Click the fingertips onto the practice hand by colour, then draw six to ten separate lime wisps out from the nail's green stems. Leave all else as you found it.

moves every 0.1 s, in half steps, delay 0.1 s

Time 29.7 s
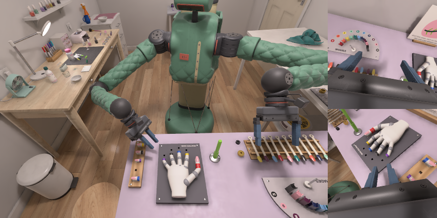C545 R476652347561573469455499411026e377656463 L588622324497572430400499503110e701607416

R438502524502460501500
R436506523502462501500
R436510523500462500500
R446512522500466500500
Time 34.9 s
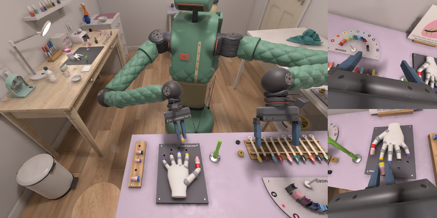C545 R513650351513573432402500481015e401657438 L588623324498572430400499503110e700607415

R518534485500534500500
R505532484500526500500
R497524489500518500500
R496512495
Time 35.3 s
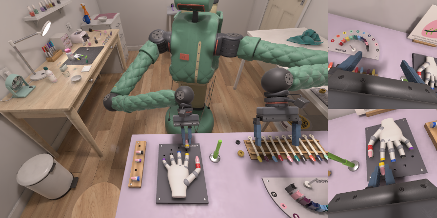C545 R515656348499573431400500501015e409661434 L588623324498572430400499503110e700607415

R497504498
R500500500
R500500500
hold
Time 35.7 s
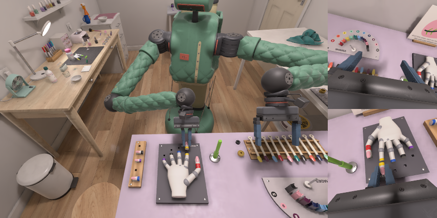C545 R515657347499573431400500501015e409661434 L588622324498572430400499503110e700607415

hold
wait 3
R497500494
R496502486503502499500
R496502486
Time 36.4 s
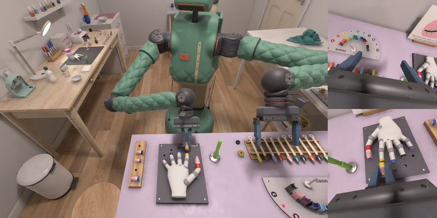C545 R515658347499573431400499501015e409661434 L588623324498572430400499503110e700607415

R500500493
R499502497
R500504500
R499506502
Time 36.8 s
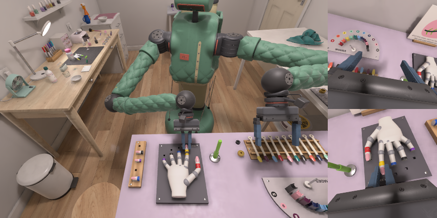C545 R515659344498574432400500502015e410662434 L588623324498572430400499503110e700607415

R499506502
R499504502
hold
hold
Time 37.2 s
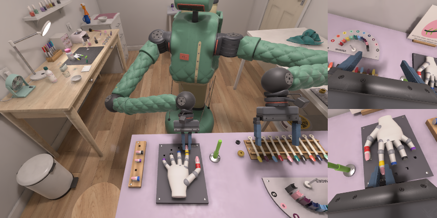C545 R515660344498573432400500502015e410662434 L588622324498572430400499503110e700607415

R498508503
R498516503
R500520504
R499522506
R499526506
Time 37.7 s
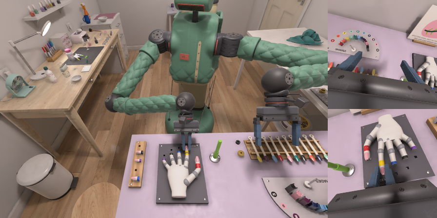C545 R515661344498573431400500502015e409663435 L588623324498572430400499503110e700607415

R500530504
R498530503e501508503
R498528503
R498516503
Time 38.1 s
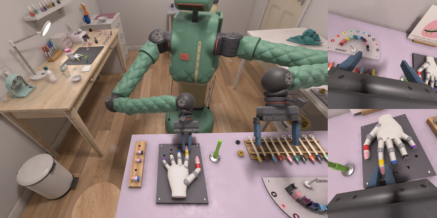C545 R515663344499572430400500502015e409663435 L588623324497572430400499503110e700607415

R499504502
R497498501
R497492501
hold
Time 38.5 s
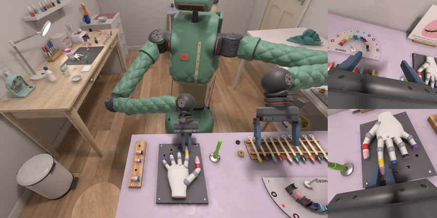C545 R515663344499573432400500502015e409663435 L588623323498572431400499503110e700607415

hold
R497490501499500502510
R497490501499500502507
hold
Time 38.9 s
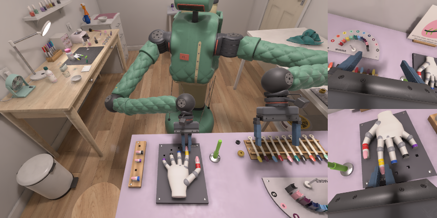C545 R515663344498574433400500502015e409663434 L588623324498572430400499503110e700607415

hold
R500492504
R500484507
R492470502498494499500
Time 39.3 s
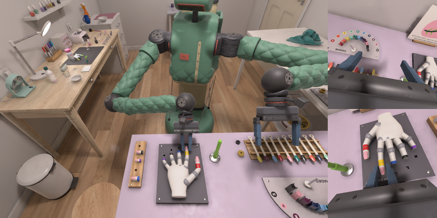C545 R515661345498574433400499502022e409662434 L588622324498572430400499503110e700607415

R474460489498484499500
R456458479500474500504
R449464473501466498500
R447472472501462498500
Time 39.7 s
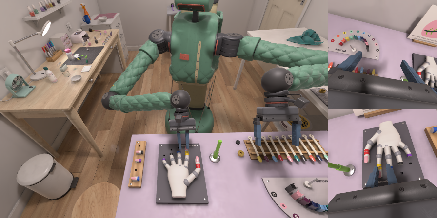C545 R509654342507574433401499489026e401657438 L588622324497572430400499503110e700607415

R447484472500460500500
R451490474500460500500
R452496475498460499500
R452496475498462499500
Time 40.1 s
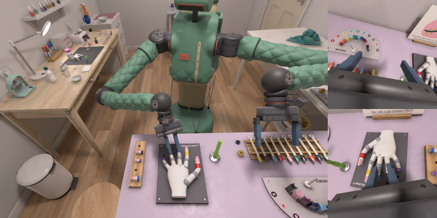C545 R500652336523574437406499465026e394654443 L588623324498572430400499503110e700607415

R450498475500462500500
R450496475500460500500
R453496477501460498500
R449496477501460498500
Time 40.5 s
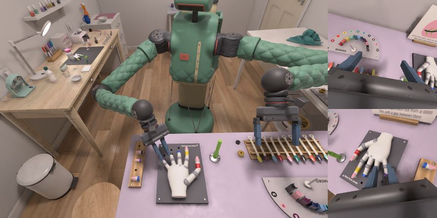C545 R490652331540574446420500440026e388653448 L588623324498572430400499503110e700607415

R450496478498462499500
R450498478498462499500
R450498478500460500500
R449496477500460500500
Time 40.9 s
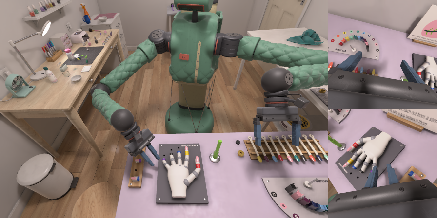C545 R479652325556573461442500418026e387651449 L588623324498572430400499503110e701607415

R448496479500460500500
R448500479500462500500
R448500479500462500500
R448504479500462500500
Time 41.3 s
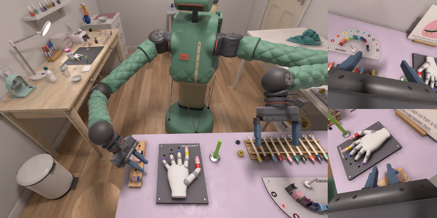C545 R469652320564573476464501407026e389649446 L588623324498572430400499503110e701607416

R445508480498462499500
R451512481499466502500
R460510486499474502500
R476502493499482502500
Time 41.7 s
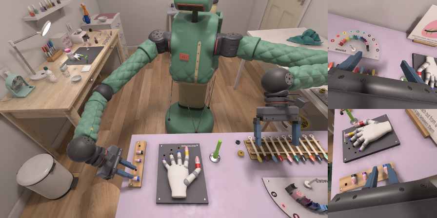C545 R458654316568573494490501400026e395646439 L588623324498572430400499503110e701607416

R485502498
hold
hold
hold
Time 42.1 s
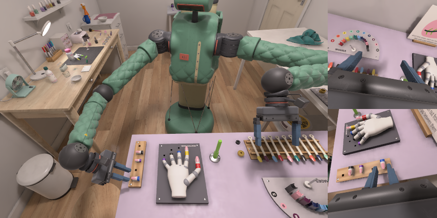C545 R455655314568574499498500400026e397644437 L588623324498572430400499503110e701607416

R509514501499502497500
R519532499499504497500
R521536500
R518524501500502500500
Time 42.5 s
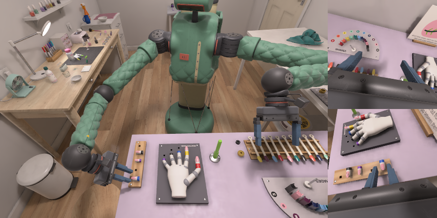C545 R457658314568573498497500400026e398647437 L588623324498572430400499503110e701607416

R511512502
hold
hold
R499498502500500500474
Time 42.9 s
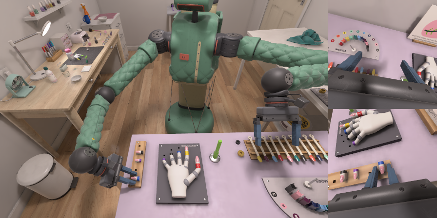C545 R459662314568573497496500400026e398649437 L588623324498572430400499503110e701607416

hold
hold
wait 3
R499496502
R499490502
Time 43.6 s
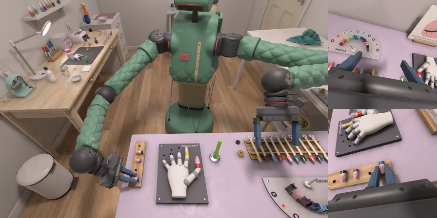C545 R459662314568573498496500400015e398649437 L588623324498572430400499503110e701607416

R499484502
R498474503
R498466503498504499500
R502454504498516499500
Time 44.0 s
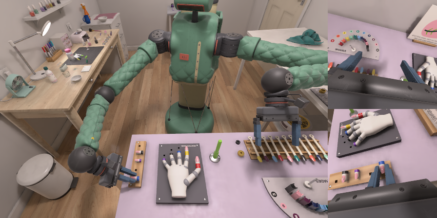C545 R459660314568573498496500400015e398648437 L588623324498572430400499503110e701607416

R507446504500528500500
R515448511500536500500
R524460518500538500500
R538478531498538499500
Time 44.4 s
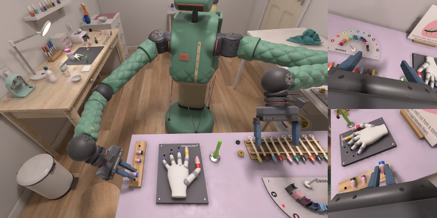C545 R461651314567573486479500402015e394645440 L588623324497572430400499503110e701607416

R548488541498538499500
R554496547499540497500
R554498547501538498500
R551498548501538498500
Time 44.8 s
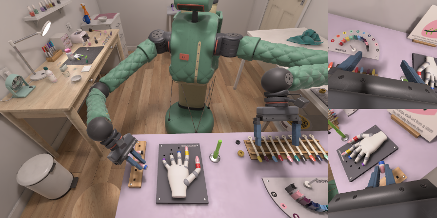C545 R470648322560573467453499412015e386648448 L588623324497572430400499503110e701607416

R553498549500538500500
R551498548500538500500
R553498549500538500500
R551498548500538500500
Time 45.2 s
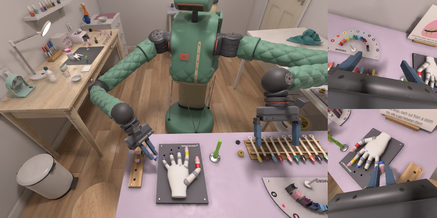C545 R481648331549573452430500428015e382649453 L588623324497572430400499503110e701607416

R551498548500538500500
R551498548501538498500
R552498551501538498500
R552500551500538500500
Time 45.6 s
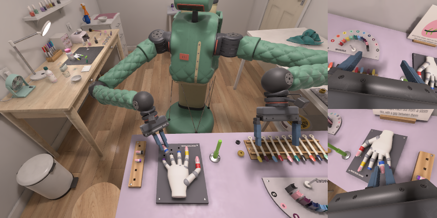C545 R493648342533573439412500453015e385650451 L588623324498572430400499503110e701607415

R550500550500538500500
R547502546500538500500
R541508537500538500500
R528524519500536500500
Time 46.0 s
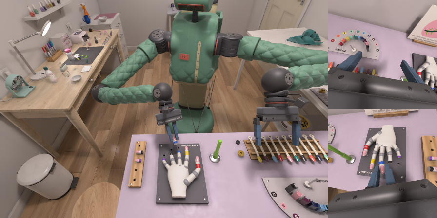C545 R504649352515572433402500478015e393652444 L588623324498572430400499503110e700607415

R513536501500534500500
R501536491500526500500
R496524491500518500500
R497510494
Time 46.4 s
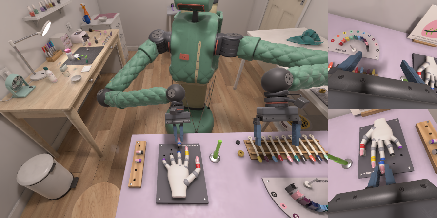C545 R507656352502573431400500498015e398656440 L588623324497572431400499503110e700607415

R499504497
hold
R499498502500500500500
R499498502
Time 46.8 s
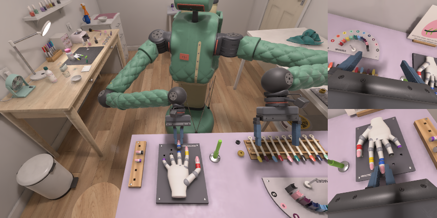C545 R506658350499573431400500502015e399657440 L588623324498572430400499503110e700607415

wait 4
R499500497501500505500
R498500492504500509500
R499500490
R499500495
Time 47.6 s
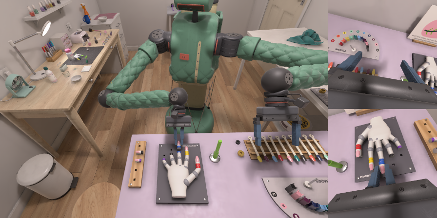C545 R506658349496574432400497502015e400656438 L588623324498572430400499503110e700607415

R498504499
R497504501500500500500
R499506502
R499508502
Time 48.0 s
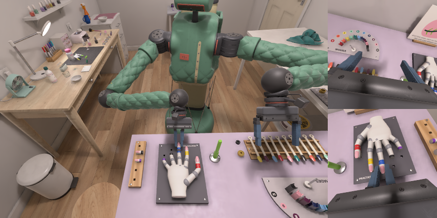C545 R506659348496574433400496502015e401656438 L588623324498572430400499503110e700607415

hold
hold
R499502502
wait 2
R500508504
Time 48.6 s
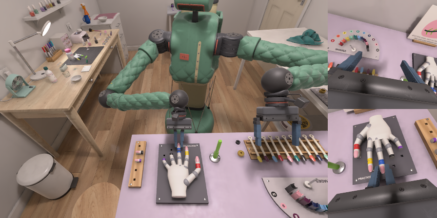C545 R506660348496574432400496502015e401656438 L588623324498572430400499503110e700607415

R500514504
R500518504
R499520506
R499524506
